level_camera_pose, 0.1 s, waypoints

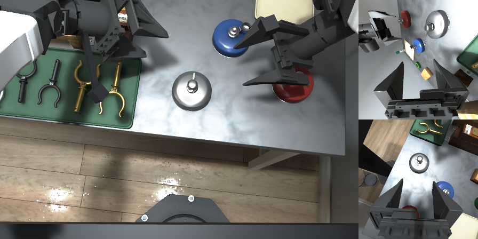R 124 594 252, -58 80 -12, -18 1 98, 75. L -53 568 279, 77 59 26, -58 81 -12, 75. Camera 719, 0 97 23, 100 0 0
R531648313442580488482501598075 L487642320577559526442581488075

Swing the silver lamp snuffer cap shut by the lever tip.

R532646313442580488482501598075 L486640320576559526442580489075
